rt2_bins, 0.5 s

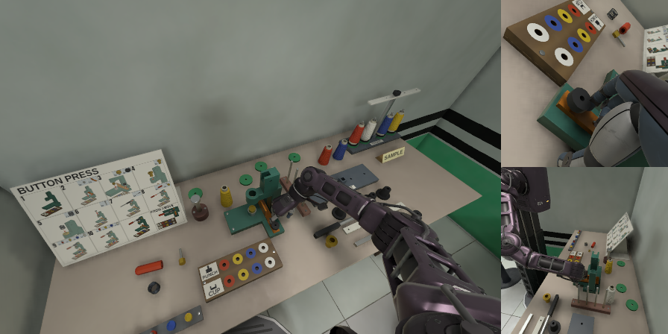R 449 -166 43, 1 1 -100, -26 97 1, 35, tips 12 8 104, 11 75 105, 5 36 62, -9 34 55, -18 33 50. Base. Camera 130 -12 700, 66 -9 -75, -14 -99 0

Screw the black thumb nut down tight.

0 116 117 127 128 128 128 159 128 128 128 129 125 129 128 128 128 128 128 128 128 128 128 128 128 128
